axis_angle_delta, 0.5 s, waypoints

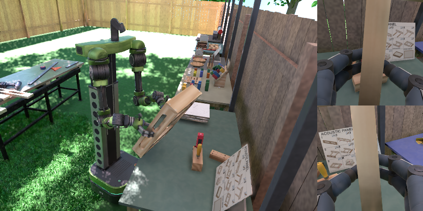R 621 -316 1122, 98 0 -19, 0 -100 0, 12, tips 0 -14 143, 12 15 145, -12 15 145. L 620 7 1122, 98 0 -19, 0 -100 0, 12, tips 0 15 144, 12 -14 146, -12 -14 146. Base. Camera 1194 -1224 1867, -46 76 -46, 84 54 6

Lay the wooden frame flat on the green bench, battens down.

right position: -0.8 20.7 -5.7; rotation: -0.07 0.95 0.31 27.5; gripper: 0.0; thumb: 0.0 3.6 -2.4; index: 0.0 -2.9 -1.6; middle: 0.0 -3.2 -1.7
left position: -5.6 20.5 -5.8; rotation: -0.08 0.95 0.31 27.6; gripper: 0.0; thumb: 0.0 -3.6 -2.6; index: 0.0 3.1 -1.7; middle: 0.0 3.3 -1.8
base: 0.0 0.0 0.0
